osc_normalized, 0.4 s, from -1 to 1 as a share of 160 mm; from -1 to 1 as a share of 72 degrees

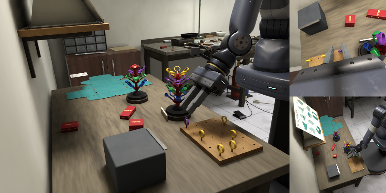R 552 82 884, 69 -8 -72, -13 -99 -2, 27. Base. Camera 918 552 1151, -41 -84 -36, -89 46 -6

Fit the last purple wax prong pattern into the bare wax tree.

[-0.006, -0.005, -0.081, -0.014, -0.005, 0.017, 0.51, 0.000, 0.000, 0.000]
